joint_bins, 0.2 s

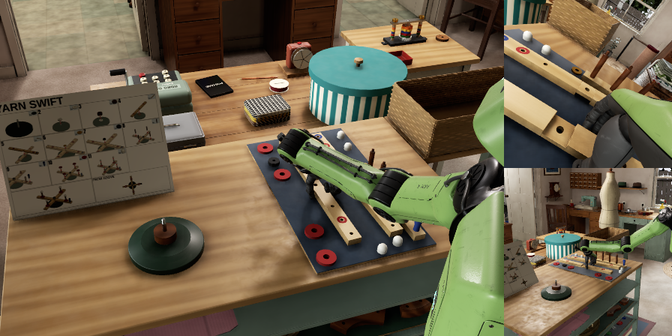R joints 29 41 55 -103 114, 417 -604 25, 5 -5 -100, -76 -65 -1, 43, tips 15 18 124, 24 76 125, 6 76 125, -10 40 66. Torso joints 768. Base. Camera 191 500 947, 29 -74 -60, -93 -37 1

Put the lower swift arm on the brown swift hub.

128 128 128 128 128 109 128 129 128 128 126 128 128 126 128 128 128 128 128 128 128 128
